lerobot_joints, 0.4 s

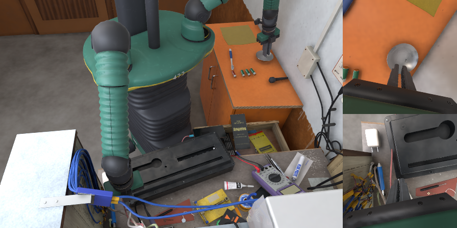R joints 16 48 -12 100 16 34 -26, 469 -386 72, 0 0 -100, 20 98 0, 4. L joints 71 54 -15 105 55 18 -143, 138 665 24, 9 19 -98, 19 96 20, 10. Torso joints 650. Base. Camera 827 -453 942, -53 36 -77, 56 83 0
{"right_j1.pos": 16.1, "right_j2.pos": 48.0, "right_j3.pos": -11.6, "right_j4.pos": 99.8, "right_j5.pos": 15.7, "right_j6.pos": 33.8, "right_j7.pos": -25.8, "right_grip.pos": 4, "left_j1.pos": 70.9, "left_j2.pos": 53.7, "left_j3.pos": -14.8, "left_j4.pos": 104.5, "left_j5.pos": 55.4, "left_j6.pos": 18.5, "left_j7.pos": -142.7, "left_grip.pos": 9, "t1.pos": 650.4, "forward.pos": 0.0, "left.pos": 0.0, "turn_left.pos": 0.0}

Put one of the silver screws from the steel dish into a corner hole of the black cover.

{"right_j1.pos": 16.4, "right_j2.pos": 49.3, "right_j3.pos": -11.2, "right_j4.pos": 99.5, "right_j5.pos": 16.0, "right_j6.pos": 32.8, "right_j7.pos": -25.9, "right_grip.pos": 0, "left_j1.pos": 70.9, "left_j2.pos": 53.7, "left_j3.pos": -14.8, "left_j4.pos": 104.5, "left_j5.pos": 55.4, "left_j6.pos": 18.5, "left_j7.pos": -142.7, "left_grip.pos": 9, "t1.pos": 650.4, "forward.pos": 0.0, "left.pos": 0.0, "turn_left.pos": 0.0}
